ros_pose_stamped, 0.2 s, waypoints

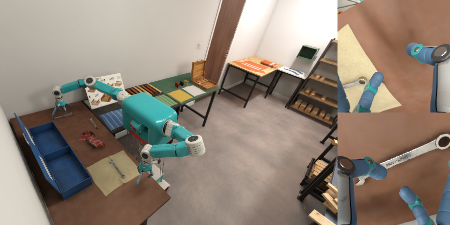R 383 -730 55, -1 0 -100, 20 -98 0, 26, tips 0 -20 111, 94 0 111, 0 20 111, -97 0 108. L 316 300 105, 0 0 -100, -27 96 0, 45, tips 0 29 123, 96 0 108, 0 -29 123, -96 0 108. Base. Camera 868 783 1116, -68 -47 -56, -65 75 15
right_pose: {position: {x: 0.3827, y: -0.7298, z: 0.0551}, orientation: {x: 0.995, y: 0.101, z: -0.007, w: 0.001}}
right_gripper: {position: 0.0261}
right_thumb: {thumb_x: 0.0000, thumb_y: -0.0196, thumb_z: 0.1114}
right_index: {index_x: 0.0939, index_y: 0.0000, index_z: 0.1106}
right_middle: {middle_x: 0.0000, middle_y: 0.0200, middle_z: 0.1110}
right_ring: {ring_x: -0.0966, ring_y: 0.0000, ring_z: 0.1081}
left_pose: {position: {x: 0.3157, y: 0.3005, z: 0.1054}, orientation: {x: 0.137, y: -0.991, z: -0.001, w: 0.001}}
left_gripper: {position: 0.0450}
left_thumb: {thumb_x: 0.0000, thumb_y: 0.0293, thumb_z: 0.1233}
left_index: {index_x: 0.0962, index_y: 0.0000, index_z: 0.1085}
left_middle: {middle_x: 0.0000, middle_y: -0.0291, middle_z: 0.1233}
left_ring: {ring_x: -0.0962, ring_y: 0.0000, ring_z: 0.1084}
base: {forward: 0.0000, left: 0.0000, turn_left: 0.000}

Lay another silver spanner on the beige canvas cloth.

right_pose: {position: {x: 0.3832, y: -0.7297, z: 0.0322}, orientation: {x: 0.996, y: 0.086, z: -0.008, w: 0.001}}
right_gripper: {position: 0.0262}
right_thumb: {thumb_x: 0.0000, thumb_y: -0.0195, thumb_z: 0.1113}
right_index: {index_x: 0.0962, index_y: 0.0000, index_z: 0.1084}
right_middle: {middle_x: 0.0000, middle_y: 0.0201, middle_z: 0.1110}
right_ring: {ring_x: -0.0966, ring_y: 0.0000, ring_z: 0.1080}
left_pose: {position: {x: 0.3156, y: 0.3004, z: 0.1054}, orientation: {x: 0.137, y: -0.991, z: -0.001, w: 0.001}}
left_gripper: {position: 0.0452}
left_index: {index_x: 0.0968, index_y: 0.0000, index_z: 0.1084}
left_middle: {middle_x: 0.0000, middle_y: -0.0294, middle_z: 0.1233}
left_ring: {ring_x: -0.0968, ring_y: 0.0000, ring_z: 0.1084}
